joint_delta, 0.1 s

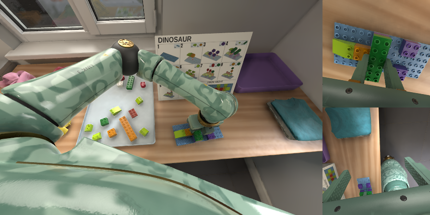R joints 164 77 -126 96 -136 149 -165, 416 -488 357, 0 0 -100, -85 -53 0, 110. L joints 92 -2 -101 100 107 -97 -18, 361 -83 48, 0 -1 -100, 47 -88 1, 31. Torso joints 234. Base. Camera 173 21 509, 46 15 -87, 31 -95 0

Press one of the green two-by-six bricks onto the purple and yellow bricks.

R498498500496502498499500 L481499491487479509490470 B500500500
